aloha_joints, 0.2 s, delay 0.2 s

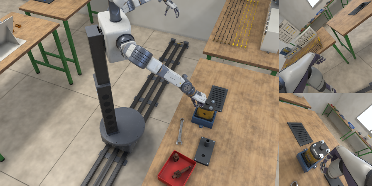R joints 9 121 -51 106 99 -11 22, 396 -604 193, 0 -1 -100, 96 -28 0, 4, tips 16 34 124, 15 61 125, 6 45 63, -11 43 56, -22 41 51. L joints 60 53 -41 65 87 -75 -40, 647 426 215, 0 0 -100, -76 65 0, 96, tips 15 10 123, 21 -103 125, 4 -104 126, -13 -104 122, -29 -103 103. Torso joints 816. Base. Camera -217 -1457 1372, 19 66 -73, 95 -30 -3
[1.052, 0.934, -0.708, 1.138, 1.515, -1.308, -0.702, 1.00, 0.015, 0.010, 0.123, 0.021, -0.103, 0.125, 0.004, -0.104, 0.126, -0.013, -0.104, 0.122, -0.029, -0.103, 0.103, 0.153, 2.116, -0.886, 1.856, 1.720, -0.190, 0.386, 0.04, 0.016, 0.034, 0.124, 0.015, 0.061, 0.125, 0.006, 0.045, 0.063, -0.011, 0.043, 0.056, -0.022, 0.041, 0.051, 0.816, 0.000, 0.000, 0.000]

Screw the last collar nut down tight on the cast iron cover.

[1.055, 0.929, -0.709, 1.128, 1.514, -1.308, -0.706, 1.00, 0.015, 0.010, 0.123, 0.021, -0.103, 0.125, 0.004, -0.105, 0.126, -0.013, -0.104, 0.122, -0.028, -0.103, 0.103, 0.365, 1.911, -0.774, 1.761, 1.886, -0.502, -0.073, 0.00, 0.016, 0.048, 0.119, 0.018, 0.047, 0.120, 0.006, 0.045, 0.063, -0.011, 0.044, 0.055, -0.022, 0.041, 0.051, 0.816, 0.000, 0.000, 0.000]
